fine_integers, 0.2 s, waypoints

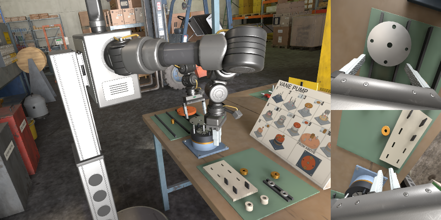R 349 -374 112, 0 0 -100, -83 -56 0, 18. L 526 44 40, -2 -24 -97, -100 10 0, 110. Base. Camera -148 -1005 575, 39 85 -37, 89 -45 -11
34899,-37405,11167,-27722,14724,28,1774,52550,4440,4039,19824,-21828,2469,11000,0,0,0

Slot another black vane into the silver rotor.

32543,-42387,9246,-25875,17766,27,1774,52538,4415,4039,19827,-21834,2468,11000,8,-1,1
